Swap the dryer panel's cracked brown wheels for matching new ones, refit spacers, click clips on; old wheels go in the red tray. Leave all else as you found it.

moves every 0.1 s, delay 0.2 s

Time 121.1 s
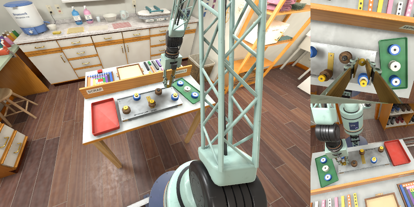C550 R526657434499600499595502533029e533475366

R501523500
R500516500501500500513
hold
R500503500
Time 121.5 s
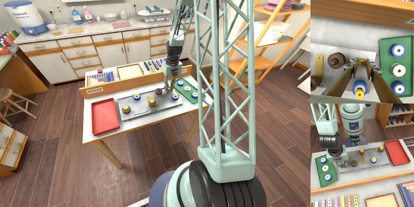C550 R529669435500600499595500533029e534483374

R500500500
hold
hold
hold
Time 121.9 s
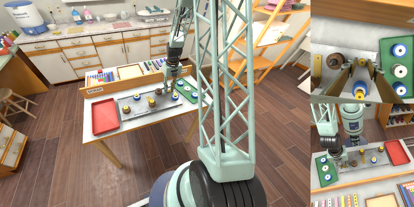C550 R529671435500600500595500533043e534484375

R499488500500500500497
R498475499
R492460497
R483455495
R468463489
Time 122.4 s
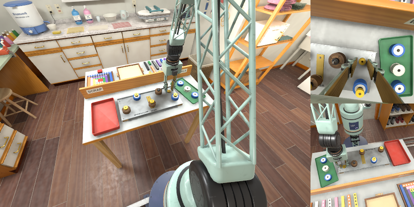C550 R528666434500600500595500533040e534481372

R457478484
R455499484
R462512487
R477520492
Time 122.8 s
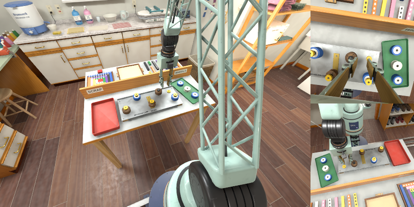C550 R517651430500600501595500532040e528472361

R491521497
R500516499
R501511500
R500505500
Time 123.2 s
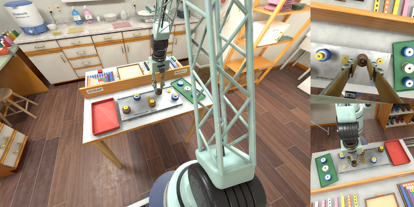C550 R506657427501600500595499533040e520475363

R500502500
hold
R500502500500500500490
R500502500500500500490
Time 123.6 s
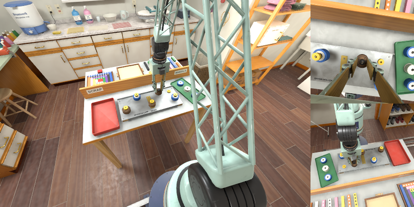C550 R506660427500600500595500533040e520476365

R500502500500500500490
hold
R500502500500500500482
hold
hold
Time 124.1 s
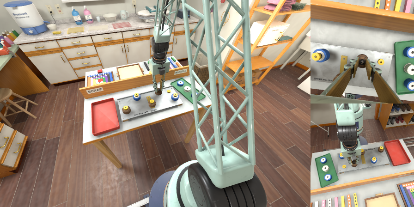C550 R506660427500600500595500533030e520476365

hold
hold
hold
R500488500
R501476497
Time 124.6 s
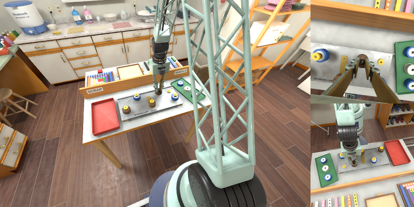C550 R506660427500600500595500533022e520476365

R508474481
R515488466
R516513465
R512533473
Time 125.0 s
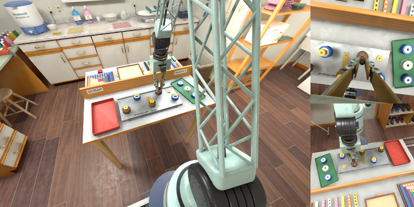C550 R508652422500600501595500533022e522471358

R506542486
R503536493
R501526498
R500518499500500500513
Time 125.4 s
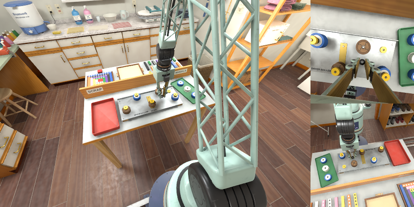C550 R513665412500600500595500533022e523473361

R500508499
hold
hold
hold
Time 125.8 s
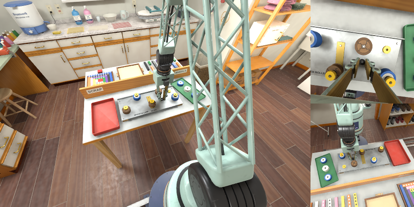C550 R513671412500600500595500533031e522478367

hold
R500492501500500500538
R499482501
R498469503
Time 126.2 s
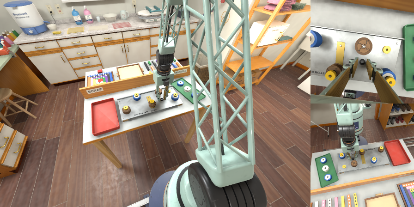C550 R513671412500600500595500533039e522478367

R497462507
R493461516
R489468525
R486489532
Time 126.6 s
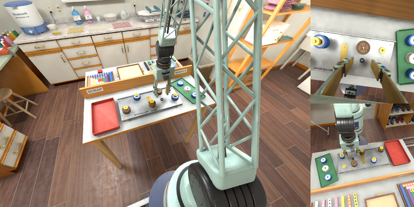C550 R512658414500600500595500533073e523471359

R486509532
R491526522
R496532509
R500527500
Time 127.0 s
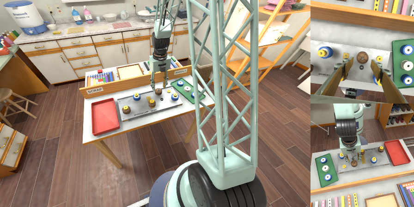C550 R507655426500600499595500533073e522472359

R500519500
R501509500
hold
hold
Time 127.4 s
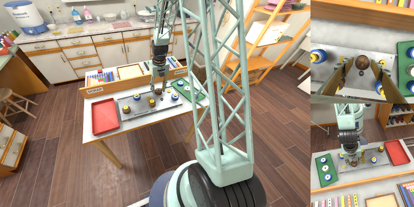C550 R506665427500600499595500533074e519479368

R500500500500500500468
hold
hold
hold
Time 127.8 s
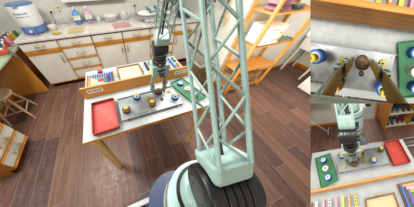C550 R506665427500600500595500533073e520479368

hold
hold
hold
hold
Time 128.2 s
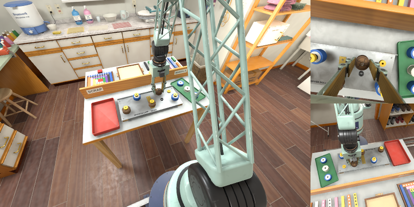C550 R506665427500600500595500533056e520479368

R500492500
R500482500
R500469500
R497462499
R483465491
R467474482
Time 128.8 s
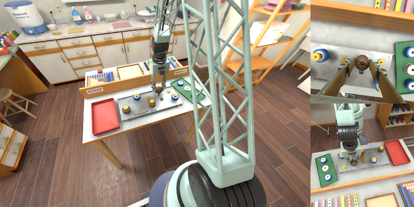C550 R506658427500600500595500533056e521475363

R455487477
R452494475
R451498474
R451499474
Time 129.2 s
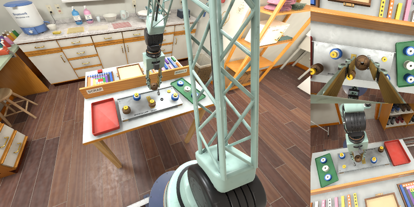C550 R495647421501600500595499532056e515468353

R450500474
R451501474
R451501473
R451501474
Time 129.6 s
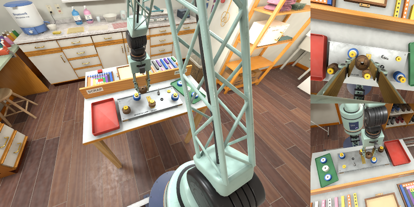C550 R474646411502600501595498533056e503467346

R450501474
R451501474
R451501473
R451501474
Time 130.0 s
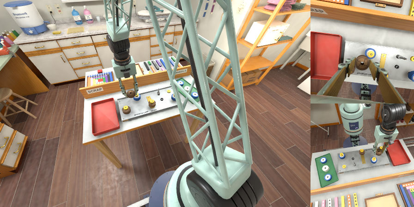C550 R457646401502600501595498533056e491467340

R450500474
R450501474
R451505474
R453512476
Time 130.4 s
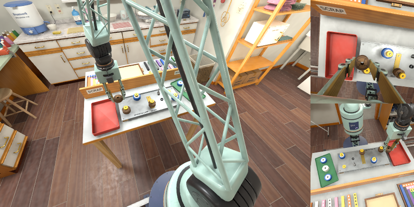C550 R434646389502600500595498533056e480469334

R458524478
R465535482
R477543488
R487545494
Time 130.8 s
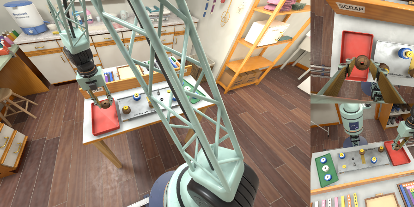C550 R414651380502600500595498533056e467474330

R495539498
R499531500
R501521500
R501513500501500501513
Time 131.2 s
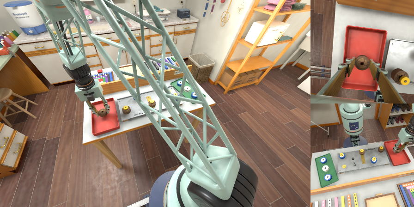C550 R407666376501600499595499533056e456484335

R501507500
R500502500
hold
hold
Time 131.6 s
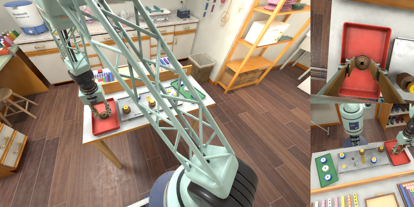C550 R408675376500600500595500533058e453488338

hold
hold
hold
R500487500
R501473500500500500504
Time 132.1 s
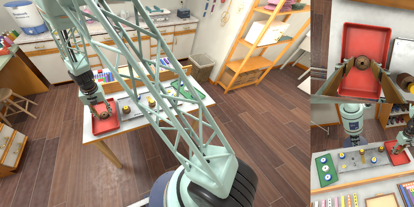C550 R407675376500600500595500533070e453488338

R504457502
R509453506
R520455512
R531462518
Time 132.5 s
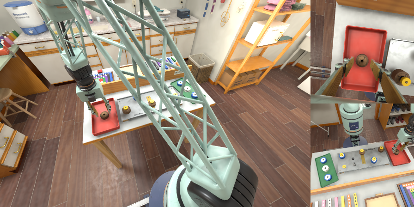C550 R408665376499600501595500533073e458482334

R540476524
R545486527
R548495528
R549499528
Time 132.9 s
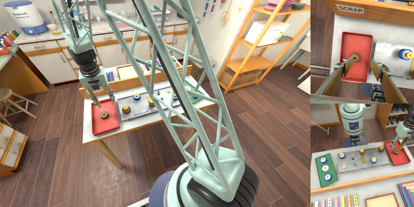C550 R417650382499600501594501533074e472471331

R549501528
R548501529
R548500528
R548500529
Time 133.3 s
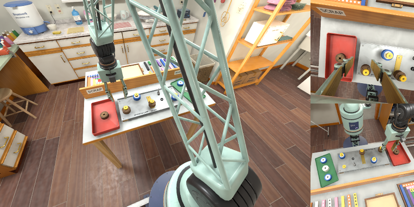C550 R439648394498600500594502533074e484469338

R549501529
R549501529
R549501528
R548500529
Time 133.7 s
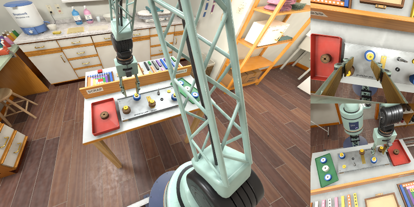C550 R457647405498600499594502533074e496468345

R548500529
R548500529
R549501528
R549501529
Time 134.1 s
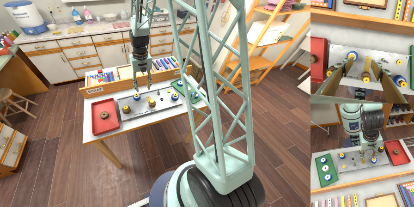C550 R480647418498600499594502533074e508469351

R548501529
R548501528
R549501529
R549501529
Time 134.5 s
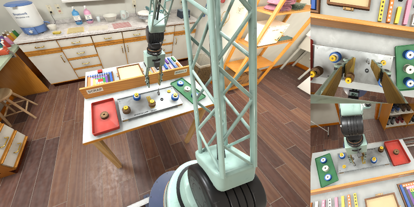C550 R500647429498600499594502533074e519471358

R548501529
R548501528
R549501529
R549501529
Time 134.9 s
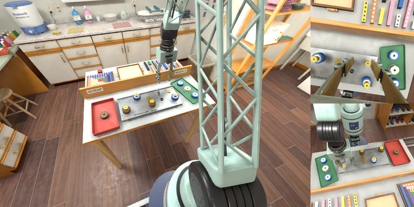C550 R520647441498600499594502533074e531474364

R548503528
R547507528
R543515526
R538524523
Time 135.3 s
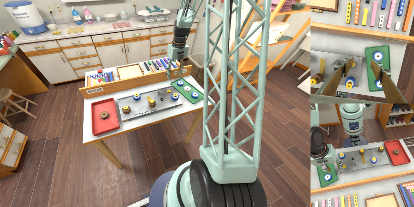C550 R540648452498600499594502533074e542479370

R527529516
R516530509
R507525504
R502518502
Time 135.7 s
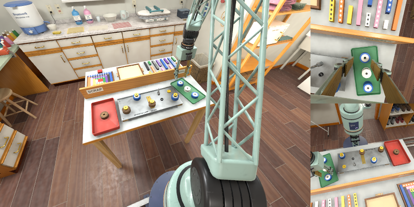C550 R555656461498600499594502533074e551488379

R500509500
hold
hold
hold
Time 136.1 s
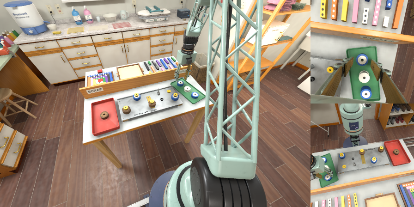C550 R558664463499600500595501533074e552492383

R500507501
R500514501
R499521501
R499521500
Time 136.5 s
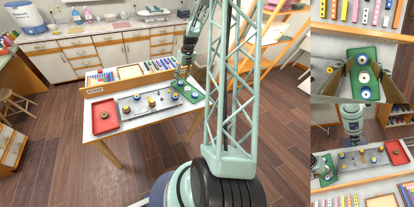C549 R558664463500600500595500533074e552492383

R500519500
R501514500
R500507500
hold
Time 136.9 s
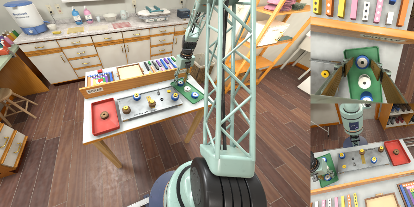C550 R557673463500600500595500533074e552498387

hold
R500500499500500500468
hold
R500500500
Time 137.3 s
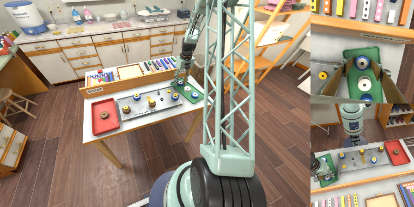C550 R557675463500600500595500533074e552499388

hold
hold
hold
hold
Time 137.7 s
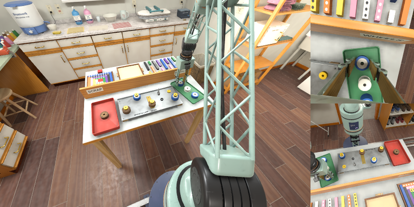C550 R557675463500600500595500533056e552499388

hold
R500487500
R500473500
R497458497
R493453495
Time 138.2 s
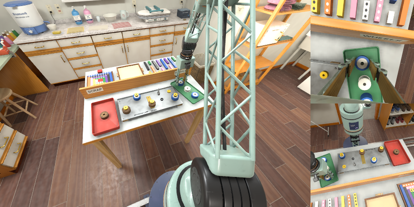C550 R557672462500600500595500533056e552498387

R483454487
R473460481
R464473475
R459484471
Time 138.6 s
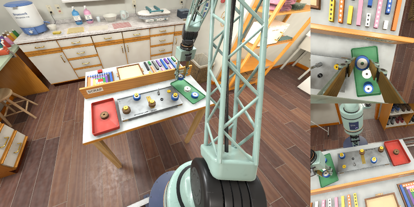C550 R553653459500600501595500533056e550486377

R456494470
R455498469
R455500468
R455501468
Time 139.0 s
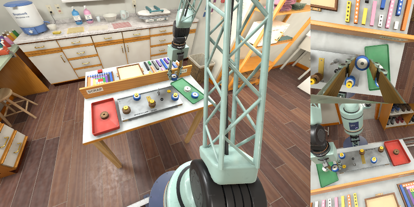C550 R536647447501600501595499532056e540476367

R456502469
R459504471
R465506475
R472508481
